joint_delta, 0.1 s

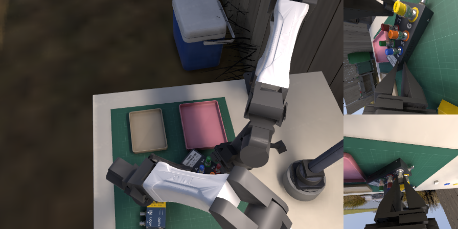R joints 70 -1 122 37 110 40, 199 -13 877, 45 22 -87, -43 90 1, 13. L joints 35 39 88 48 39 7, 305 -34 854, -39 -67 -63, 31 55 -77, 15. Camera 364 369 1719, -2 -56 -83, -100 4 0

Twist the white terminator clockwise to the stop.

R516545447587559689498 L500500500500500500499
